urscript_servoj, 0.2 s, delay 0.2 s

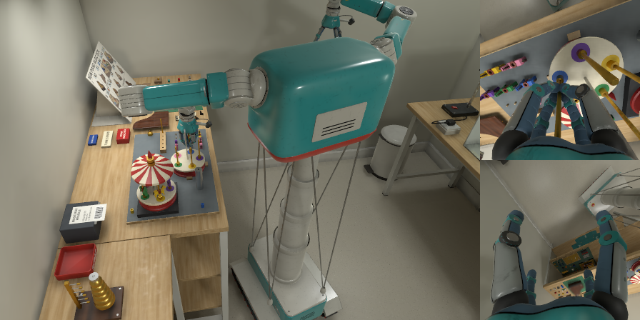R joints 69 75 -50 101 -83 102 132, 447 -371 381, 0 0 -100, 0 100 0, 126, tips 0 -73 123, 72 0 123, 0 72 123, -72 0 123. L joints 43 77 -73 120 -113 66 -111, 327 360 102, 0 0 -100, -98 -21 0, 1, tips 0 7 123, 8 0 123, 0 -7 124, -7 0 123. Torso joints 630. Base. Camera -811 673 1010, 68 -33 -65, -42 -91 2
servoj([1.2059, 1.3156, -0.8722, 1.7583, -1.4531, 1.7885, 2.2962]) # right
rq_move(0) # right
set_thumb([0.000, -0.073, 0.123]) # right
set_index([0.072, 0.000, 0.123]) # right
set_middle([0.000, 0.072, 0.123]) # right
set_ring([-0.072, 0.000, 0.123]) # right
servoj([0.7442, 1.3368, -1.2769, 2.0927, -1.9716, 1.1443, -1.9353]) # left
rq_move(253) # left
set_thumb([0.000, 0.007, 0.123]) # left
set_index([0.008, 0.000, 0.123]) # left
set_middle([0.000, -0.007, 0.124]) # left
set_ring([-0.007, 0.000, 0.123]) # left
set_torso([0.630])
set_base([0.000, 0.000, 0.0000])

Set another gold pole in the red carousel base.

servoj([0.7344, 1.3242, -1.2830, 2.0824, -1.9880, 1.1362, -1.9309]) # left
rq_move(255) # left
set_thumb([0.000, -0.002, 0.118]) # left
set_index([-0.004, 0.000, 0.116]) # left
set_middle([0.000, 0.007, 0.116]) # left
set_ring([0.004, 0.000, 0.117]) # left
set_base([0.000, 0.000, -0.0003])
